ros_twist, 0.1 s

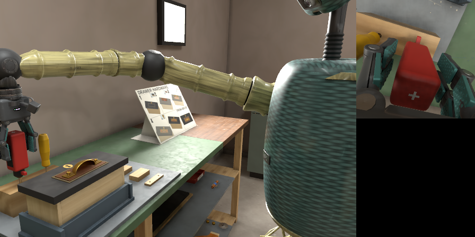R 913 55 989, 1 -1 -100, 44 90 0, 64. Base. Camera 449 764 1257, 2 -97 -24, -100 -2 1

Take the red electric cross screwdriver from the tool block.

twist: {linear: {x: 0.001, y: -0.001, z: -0.006}, angular: {x: 0.00, y: 0.00, z: 0.00}}
gripper: {position: 0.064}
cmd_vel: {linear: {x: 0.000, y: 0.000}, angular: {z: 0.00}}
